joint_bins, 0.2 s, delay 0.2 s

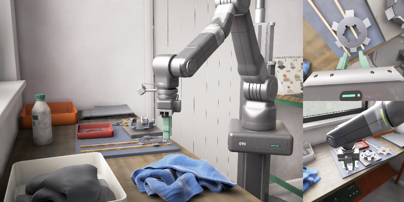R joints 29 44 76 0 60 -121, 513 -322 43, 0 0 -100, -100 -5 0, 30. Torso joints 310. Camera 1455 -118 312, -95 -26 -16, -26 97 -1

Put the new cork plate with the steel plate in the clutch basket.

128 128 130 128 124 127 72 128
